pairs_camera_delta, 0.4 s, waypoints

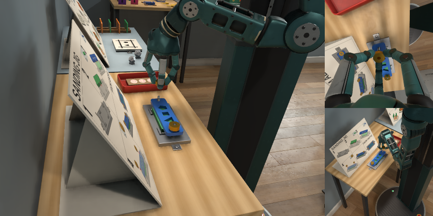R -6 -81 782, -9 85 52, 87 32 -38, 23, tips 0 -20 152, 17 10 152, -17 10 152. Base. Camera 432, 9 -86 -51

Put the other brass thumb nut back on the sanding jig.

position x=-1 y=+1 z=-4 rotation rx=-0.4 ry=-1.6 rz=-1.3 grip=-15 thumb thumb_x=+0 thumb_y=+13 thumb_z=-5 index index_x=-17 index_y=-10 index_z=-9 middle middle_x=+15 middle_y=-9 middle_z=-8 | base forward=+0 left=+0 turn_left=+0.0
